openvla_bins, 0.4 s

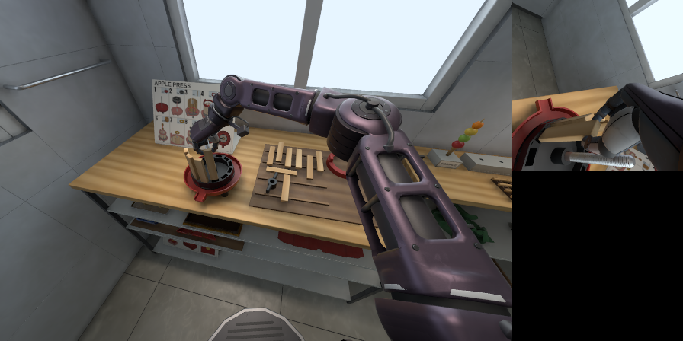R -147 -59 512, -10 50 86, -95 23 -24, 12, tips 13 21 105, 13 56 105, 5 37 53, -9 36 47, -18 35 43. Base. Camera 525, 0 -71 -70

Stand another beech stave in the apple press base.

129 130 130 128 128 128 0 128 128 128 128 128 128 128 128 128 128 128 128 128 128 128 128 128 128
